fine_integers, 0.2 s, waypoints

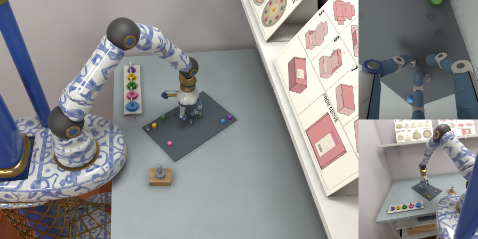R 478 205 55, -1 0 -100, 49 87 0, 30, tips 0 -23 146, 20 12 146, -19 11 146. Base. Camera 337 -819 1220, 7 65 -76, 99 -10 0
47759,20490,5461,-8000,-30329,22,2957,0,-2288,14622,1990,1157,14634,-1943,1125,14624,0,0,0

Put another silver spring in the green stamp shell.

49298,19418,4662,-8024,-30395,-3,2938,0,-2262,14606,2004,1154,14630,-1973,1130,14623,9,-9,-6
